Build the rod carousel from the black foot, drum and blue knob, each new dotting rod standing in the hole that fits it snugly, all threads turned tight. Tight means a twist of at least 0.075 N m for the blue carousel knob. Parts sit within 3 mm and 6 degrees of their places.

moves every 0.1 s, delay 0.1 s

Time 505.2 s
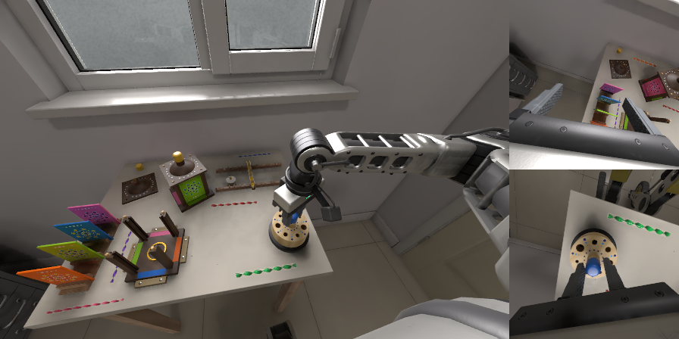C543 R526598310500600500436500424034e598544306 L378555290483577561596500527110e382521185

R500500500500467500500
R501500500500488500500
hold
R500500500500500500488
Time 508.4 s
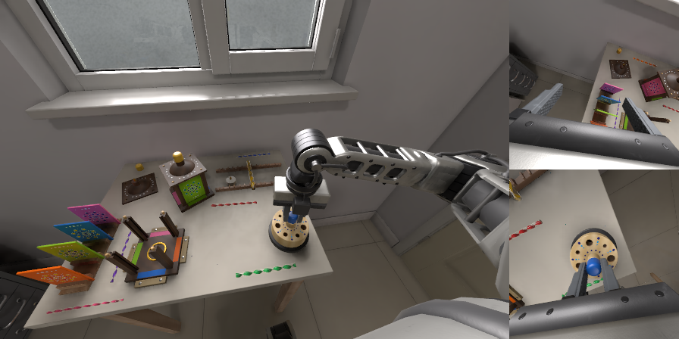C543 R526598310500600500596500471024e597555303 L378556290483577561596500527110e382521185

R499500500500557500500
R499500500500557500500
R499500500500557500500
R499500500500553500500
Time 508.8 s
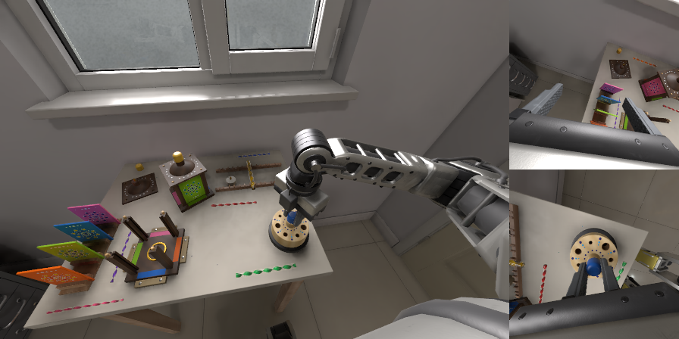C543 R526598310500600500543500410024e596558302 L378556290483577561596500527110e382521185

R499500500500534500500
hold
R500500500500503500500
hold
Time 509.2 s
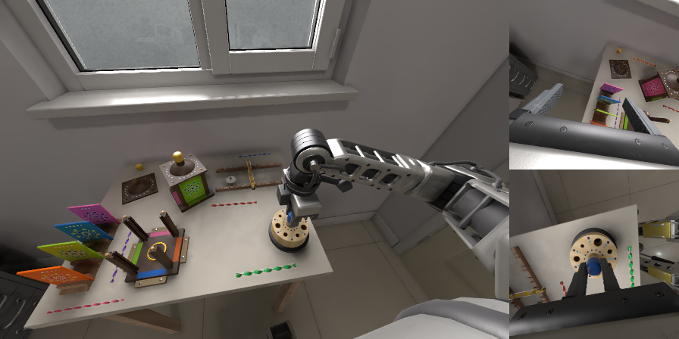C543 R526598310500600500514500401025e596560302 L378556290483577561596500527110e382521185

hold
R500500500500501500510
R500500500500501500509
R500500500500497500500
R500500500500477500500
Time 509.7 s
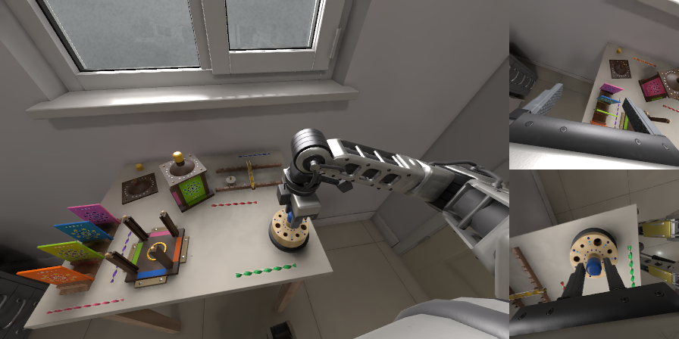C543 R526598310500600500516500401034e596560302 L378556290483577561596500527110e382521185

R500500500500456500500
R501500500500445500500
R501500500500443500500
R500500500500443500500e502490503
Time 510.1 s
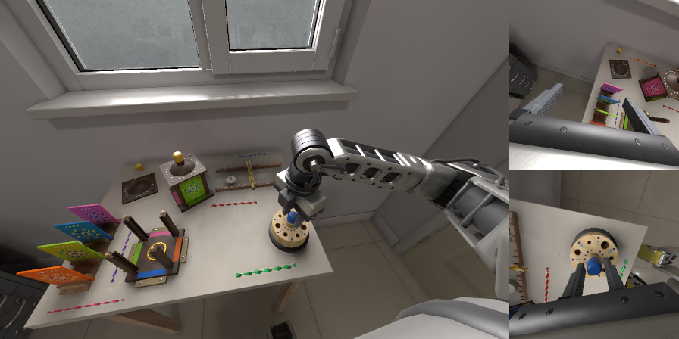C543 R526598310500600500570500429034e597557302 L378556290483577561596500527110e382521185

R500500500500443500500
R500500500500443500500
R500500500500443500500
R500499500500444500500
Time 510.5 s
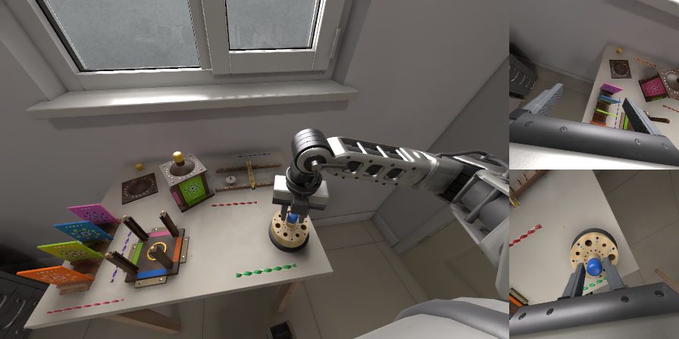C543 R526598310500600500600500505034e597554303 L378556290483577561596500527110e382521185

R500500500500444500500
R500500500500443500500
R500500500500443500500
R500500500499443500500
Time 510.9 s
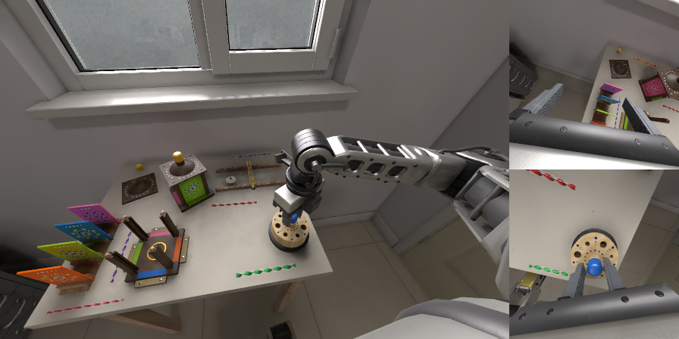C543 R526598310500600500564500577034e598552304 L378556290483577561596500527110e382521185

R500500500499443500500
R500500500500443500500
R500500500500443500500
R500500500500443500500e501492502
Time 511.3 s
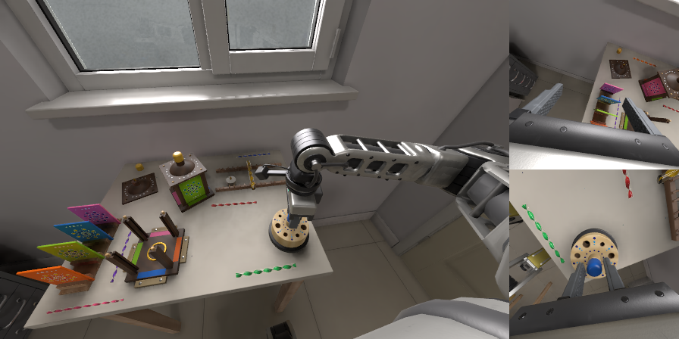C543 R526598310500600500486500599034e598550304 L378556290483577561596500527110e382521185

R500500500500444500500
R500500500500444500500
R500500500500443500500
R500500500500443500500
